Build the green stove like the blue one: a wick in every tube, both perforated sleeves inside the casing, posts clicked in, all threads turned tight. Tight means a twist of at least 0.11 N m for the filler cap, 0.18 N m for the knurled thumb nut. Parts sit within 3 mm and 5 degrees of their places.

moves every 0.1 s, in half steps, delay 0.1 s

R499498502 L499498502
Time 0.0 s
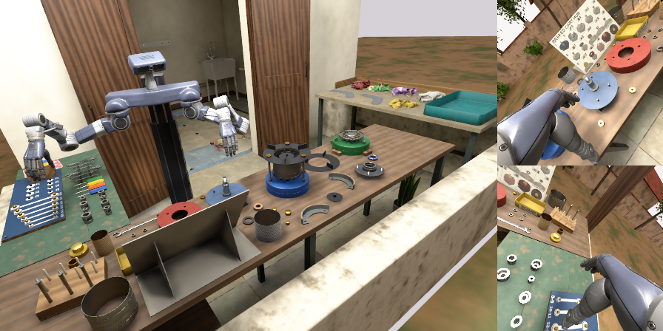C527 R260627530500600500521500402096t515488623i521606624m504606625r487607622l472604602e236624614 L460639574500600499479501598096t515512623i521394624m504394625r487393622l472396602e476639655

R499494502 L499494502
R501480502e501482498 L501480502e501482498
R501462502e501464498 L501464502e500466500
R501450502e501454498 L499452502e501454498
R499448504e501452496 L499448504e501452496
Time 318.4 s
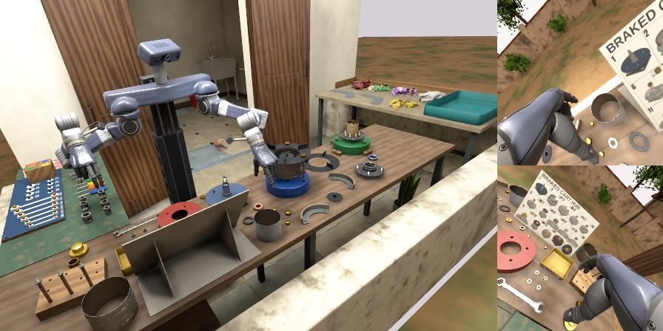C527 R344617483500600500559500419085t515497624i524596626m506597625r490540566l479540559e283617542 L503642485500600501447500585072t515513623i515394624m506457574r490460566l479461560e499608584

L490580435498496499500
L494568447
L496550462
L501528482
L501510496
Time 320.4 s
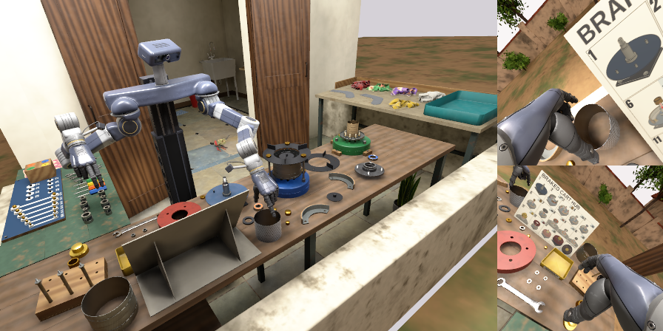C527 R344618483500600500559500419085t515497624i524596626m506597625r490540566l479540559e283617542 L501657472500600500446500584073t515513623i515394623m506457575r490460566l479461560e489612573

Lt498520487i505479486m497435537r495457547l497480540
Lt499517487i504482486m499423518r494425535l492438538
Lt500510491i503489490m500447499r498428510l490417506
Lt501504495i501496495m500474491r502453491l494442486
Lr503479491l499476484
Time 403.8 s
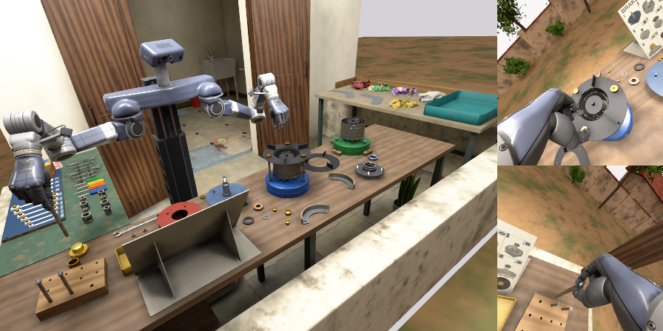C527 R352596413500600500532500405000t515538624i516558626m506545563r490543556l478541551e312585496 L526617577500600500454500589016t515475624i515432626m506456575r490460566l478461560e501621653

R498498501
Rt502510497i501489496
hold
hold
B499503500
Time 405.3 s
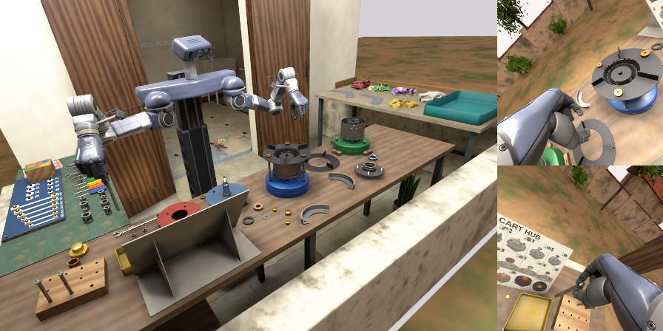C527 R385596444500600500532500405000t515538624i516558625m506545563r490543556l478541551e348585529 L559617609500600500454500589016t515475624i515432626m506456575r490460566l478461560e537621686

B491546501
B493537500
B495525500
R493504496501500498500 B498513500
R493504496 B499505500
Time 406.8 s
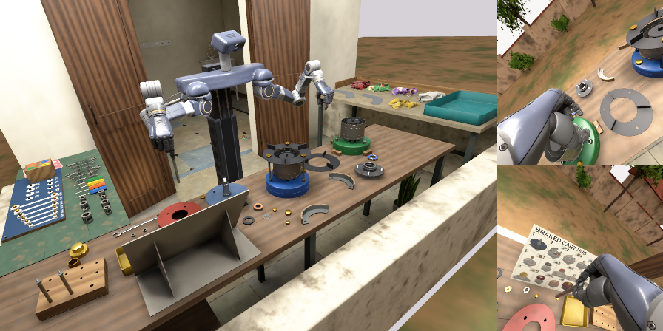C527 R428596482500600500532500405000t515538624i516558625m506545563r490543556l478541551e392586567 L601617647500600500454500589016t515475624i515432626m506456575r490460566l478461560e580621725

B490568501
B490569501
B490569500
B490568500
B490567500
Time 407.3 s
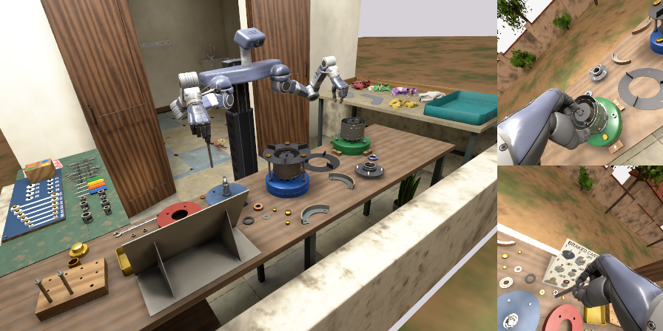C527 R457596507500600500532500405000t515538624i516558625m506545563r490543556l478541551e420586592 L630617672500600500454500589016t515475624i515432626m506456575r490460566l478461560e609621750

B490564500
B491560500
B492556501
B493551501
R496500499 B493544500
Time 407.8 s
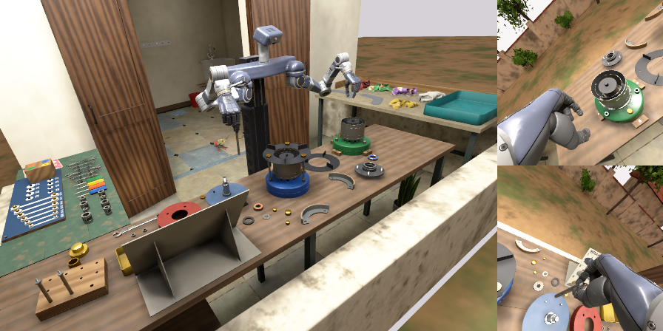C527 R483595529500600500532500405000t515538624i516558625m506545563r490543556l478541551e445586613 L656617695500600500454500589016t515475624i515432626m506456575r490460566l478461560e633621772

B494537500
B496529500
B497521500
B498513500
hold
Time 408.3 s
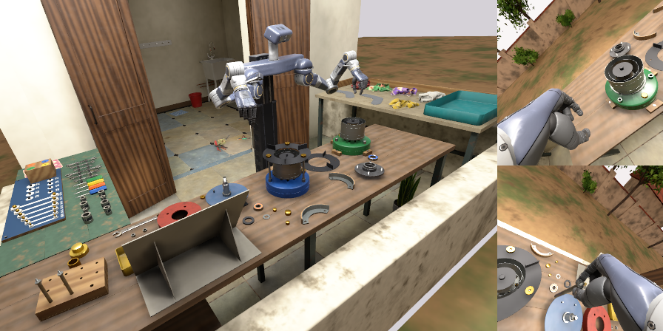C527 R496595541500600500532500405000t515538624i516558625m506545563r490543556l478541551e456586623 L669617706500600500454500589016t515475624i515432626m506456575r490460566l478461560e644621782

hold
hold
L498498506 B500501500
L501500513500498500500
L503500513
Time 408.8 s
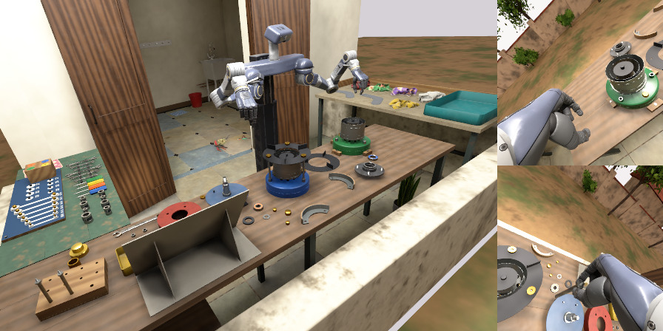C527 R495596540500600500532500405000t515538624i516558625m506545563r490543556l478541551e456586623 L669617707500600500454500589016t515475624i515432626m506456575r490460566l478461560e644621782

hold
Re510518492
Re521530483
Re528536479
Re530534479 L499500502
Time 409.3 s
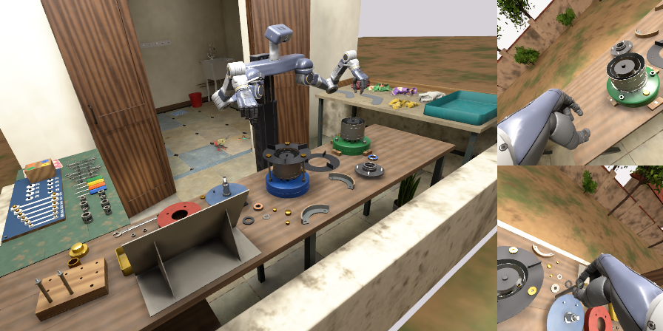C527 R496595541500600500532500405000t515538624i516558625m506545563r490543556l478541551e460591620 L669617708500600500453500588016t515475624i515432626m506456575r490460566l478461560e644621782

Re532532482 Le501502498
R506498508e526526486
R527498524500496500500e514518493
R551498543500492500500e504516499
R569496558498490499500e504518499
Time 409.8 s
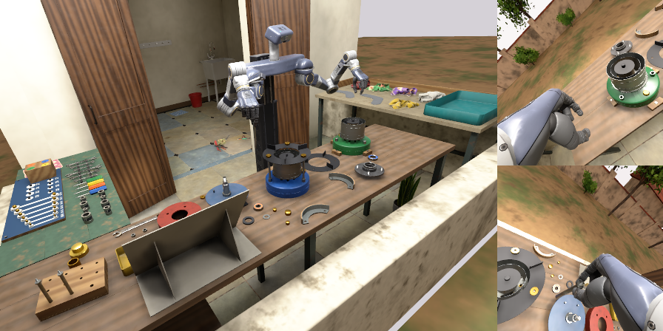C527 R500595544501600500534500406000t515538624i516558625m506545563r490543556l478541551e464598618 L669617708500600500453500588016t515475624i515432626m506456575r490460566l478461560e644621782

R579500567500490500500e511522497
R585498570500490500500e519516493
R587498571500488500500e523510490
R585498568501488498500e526506488
R583498568501488498500e519494491
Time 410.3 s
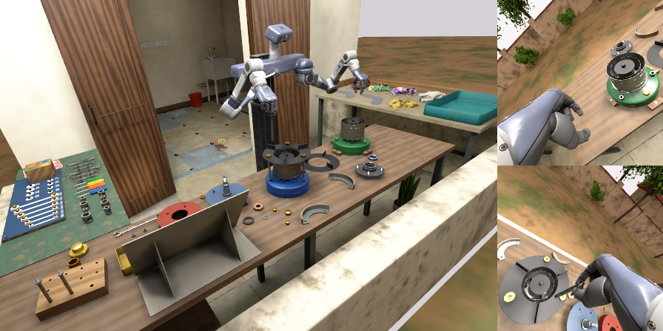C527 R522596561500600499544499410000t515538624i516558625m506545563r490543556l478541551e469602616 L669617708500600500453500588016t515475624i515432626m506456575r490460566l478461560e644622782

R581498567500490500500t502510497i502488496e512482493
R583498570500490500500e510468492
R585498568501488498500
R584498566501488498500
R586498566501488498500
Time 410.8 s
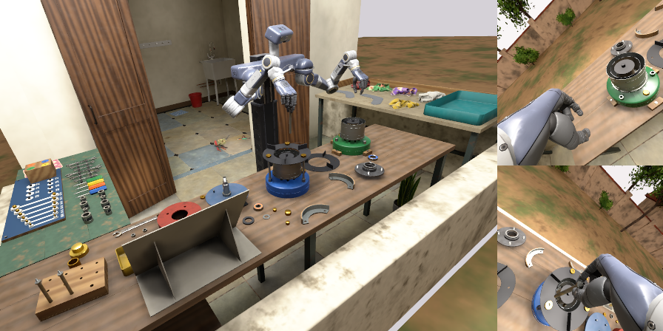C527 R546595580501600499553498415000t516538624i516558625m506545563r490543556l478541551e476597613 L669617708500600500453500588016t515475624i515432626m506456575r490460566l478461560e644622782

R586500566501488498500
R584498566500488500500
R584496564500490500500
R584498564499490498500
R584500564499488498500e568482495
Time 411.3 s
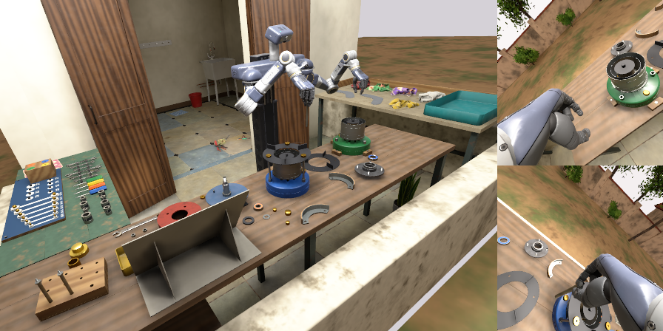C527 R570595597502600498561498421000t516538624i516558625m506545563r490543556l478541551e494594609 L669617708500600500453500588016t515475624i515432626m506456575r490460566l478461560e644622782

R584498564501488498500e573480499
R584498566501490498500e576478504
R584500566501490498500
R584498564498488499500
R584496564498488499500
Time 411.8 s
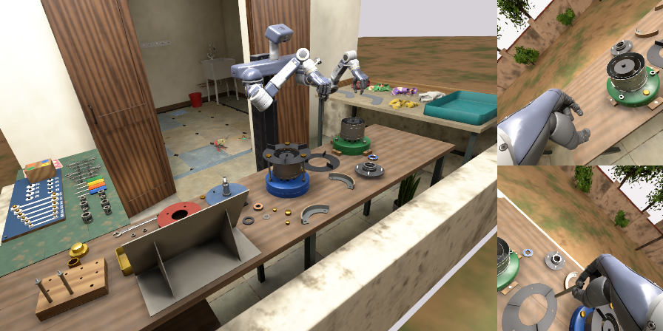C527 R593596615503600498569497428000t516538624i516558625m506545563r490543556l478541551e515588611 L669617708500600500453500588016t515475624i515432626m506456575r490460566l478461560e644622782

R584498564501488498500e575484522
R584498564501488498500e575482528
R582498563499490498500e578482535
R582498563499490498500e573486538
R582498563499488498500e575488545
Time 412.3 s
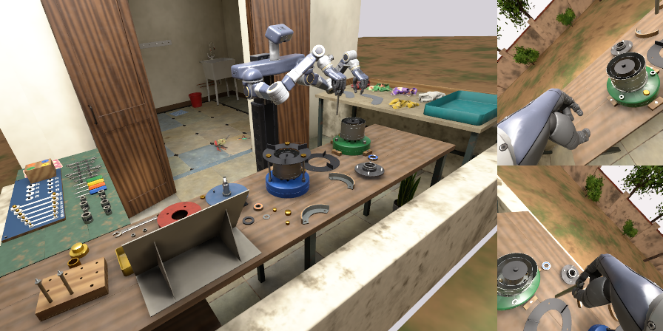C527 R617595632503600498576496436000t516538624i516558625m506545563r490543556l478541551e536583619 L669617708500600500453500588016t515475624i515432626m506456575r490460566l478461560e644622782

R584498564499488498500e572488550
R584498566499490498500e568486555
R582498565499490498500e566488561
R582498563499488498500e563490566
R582498563501488498500e561488574
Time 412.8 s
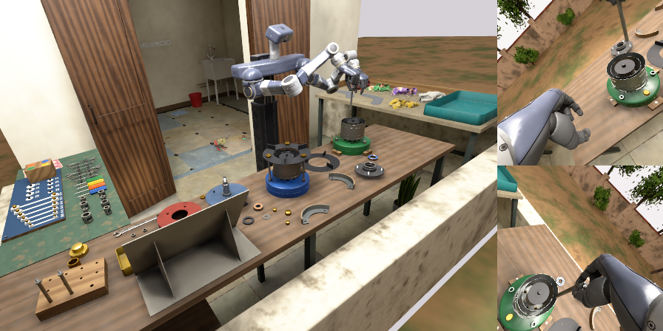C527 R641596650504600497583495444000t516538624i516558625m506545563r490543556l478541551e555579635 L669617708500600500453500588016t515475624i515432626m506456575r490460566l478461560e644621782

R582498563501488498500e560486584
R584498564499488498500e555486595
R577508560499490496500e552500599
R558538553499492496500e537524572
R533572540499494498500
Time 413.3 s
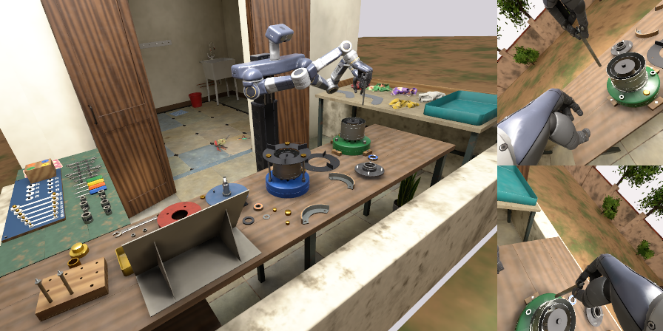C527 R664597667505600498588495453000t516538624i516558625m506545563r490543556l478541551e569579659 L669617708500600500453500588016t515475624i515432626m506456575r490460566l478461560e644622782

R503592519
R482602506
R475604500
R476596504e487558470
R482578506e485544477
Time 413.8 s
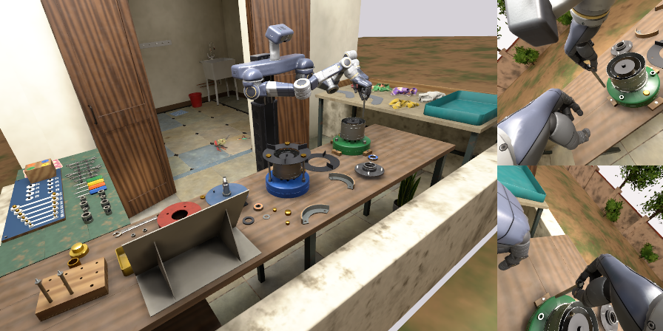C527 R664624670506600497589494455000t516538624i516558625m506545563r490543556l478541551e567596651 L669617708500600500453500588016t515475624i515432626m506456575r490460566l478461560e644621782

R486554505e489532487
R491526502e497518497
R494506500e500502500
hold
Rt500510497
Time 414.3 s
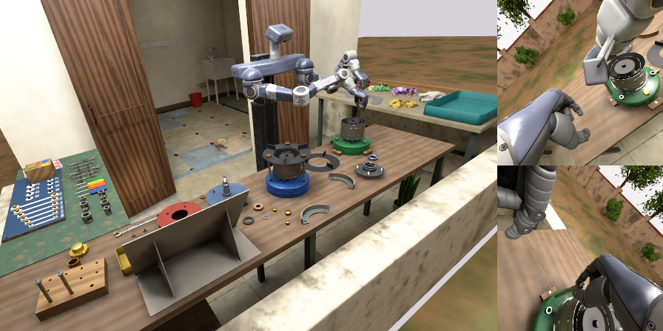C527 R662634671506600497589494455000t516538624i516558625m506545563r490543556l478541551e565600649 L669617708500600500453500588016t515475624i515432626m506456575r490460566l478461560e644621782

hold
hold
R494498498 L496498501
hold
R494498498
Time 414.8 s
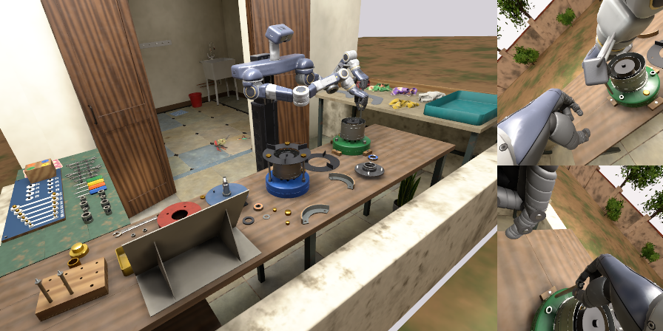C527 R661634671506600497589494455000t515537624i516557625m506545563r490543556l478541551e565600649 L669617708500600500453500588016t515475624i515432626m506456575r490460566l478461560e644621782

L496498499
hold
hold
hold
hold
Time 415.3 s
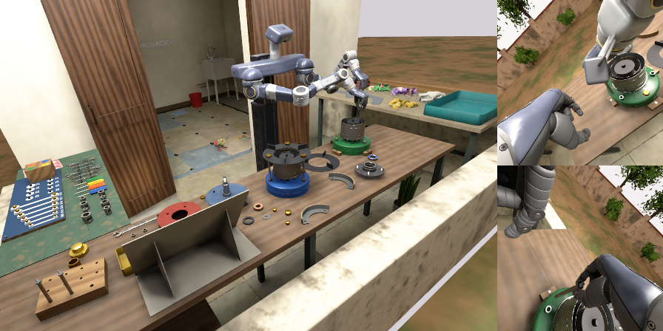C527 R661634671506600497589494455000t515537624i516557625m506545563r490543556l478541551e565600649 L669617708500600500453500588016t515475624i515432626m506456575r490460566l478461560e644621782

R496500501
hold
hold
R496498501
R484504506502500501500
